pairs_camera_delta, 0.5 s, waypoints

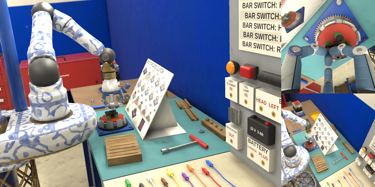R -125 73 1482, 10 96 27, -84 23 -49, 6, tips 0 -11 132, 9 6 132, -9 6 132. Base. Camera 1355, -9 -96 -28

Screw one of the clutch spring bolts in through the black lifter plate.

position x=+0 y=+0 z=+0 rotation rx=-0.8 ry=-8.2 rz=-2.4 grip=+7 thumb thumb_x=+0 thumb_y=-3 thumb_z=+1 index index_x=+3 index_y=+2 index_z=+0 middle middle_x=-3 middle_y=+2 middle_z=+0 | base forward=+0 left=+0 turn_left=+0.0
